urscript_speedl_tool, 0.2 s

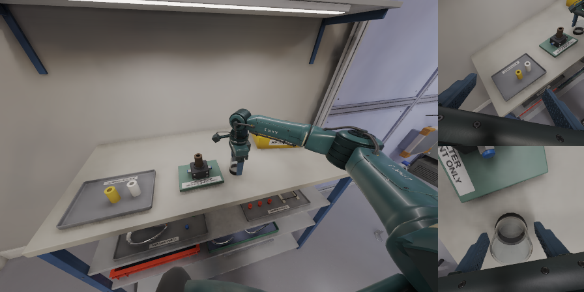R 73 421 457, 0 100 0, -17 0 99, 75. L -386 134 114, 8 59 80, 82 42 -39, 110. Camera 453, 0 58 82, 100 0 0

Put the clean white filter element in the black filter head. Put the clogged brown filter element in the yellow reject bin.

speedl(in_tool([0.001, 0.000, -0.026, 0.00, 0.00, 0.05]), a=5) # right
rq_move(82) # right
speedl(in_tool([-0.009, 0.003, 0.034, -0.01, 0.00, 0.03]), a=5) # left
rq_move(93) # left
